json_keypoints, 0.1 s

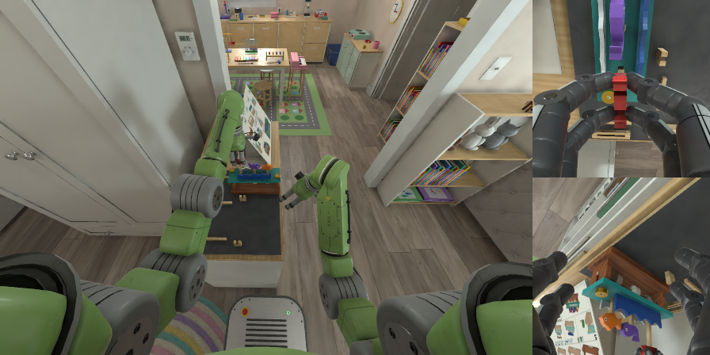R 505 -108 163, 34 24 -91, -71 70 -8, 100, tips 18 -58 147, 18 58 147, -18 58 147, -18 -58 147. L 643 118 199, 0 0 -100, -100 -3 0, 5, tips 18 9 146, 18 -12 146, -18 -11 145, -18 10 145. Base. Camera 121 -10 746, 62 2 -78, 2 -100 -1
{"right": {"points": [464.4, -137.2, 271.5, 547.8, -149.8, 167.3, 462.9, -65.9, 157.9], "thumb": [17.9, -57.7, 146.7], "index": [18.4, 57.9, 147.0], "middle": [-18.4, 58.3, 147.0], "ring": [-18.4, -58.0, 147.0]}, "left": {"points": [643.4, 117.3, 318.6, 630.7, 117.4, 198.7, 655.8, 118.1, 198.6], "thumb": [18.5, 9.1, 145.6], "index": [18.4, -12.0, 145.5], "middle": [-18.4, -10.7, 145.4], "ring": [-18.4, 10.5, 145.3]}, "base": [0.0, 0.0, 0.000]}

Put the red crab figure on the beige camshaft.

{"right": {"points": [464.3, -137.2, 271.6, 547.9, -150.0, 167.4, 462.6, -65.7, 158.0], "thumb": [17.9, -57.3, 146.6], "index": [18.4, 58.6, 146.9], "middle": [-18.4, 58.4, 146.9], "ring": [-18.4, -58.3, 146.9]}, "left": {"points": [641.4, 120.6, 313.9, 633.3, 118.9, 193.8, 653.3, 119.3, 194.1], "thumb": [18.4, -18.7, 128.2], "index": [18.4, 27.5, 118.8], "middle": [-18.4, 27.6, 118.2], "ring": [-18.4, -27.5, 119.4]}, "base": [-0.2, 0.1, 0.000]}
